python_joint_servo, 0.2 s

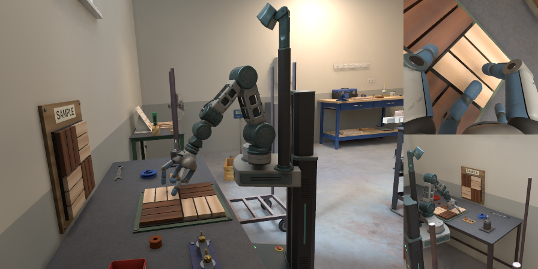R joints -93 64 8 135 3 5 100, 416 350 58, 48 21 -85, 33 -94 -5, 155, tips 0 -87 157, 41 0 158, 0 87 157, 13 0 136. Torso joints 543. Base. Camera 98 1352 467, 18 -97 -19, -98 -17 -6
arm.servo_j([-1.624, 1.121, 0.141, 2.363, 0.044, 0.086, 1.741])
arm.gripper.move(0.155)
arm.move_thumb(0.000, -0.087, 0.157)
arm.move_index(0.041, 0.000, 0.158)
arm.move_middle(0.000, 0.087, 0.157)
arm.move_ring(0.013, 0.000, 0.136)
torso.move(0.543)
base.move(0.000, 0.000, 0.000)

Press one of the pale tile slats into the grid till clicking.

arm.servo_j([-1.636, 1.082, 0.127, 2.306, 0.111, 0.196, 1.755])
arm.move_thumb(0.000, -0.088, 0.157)
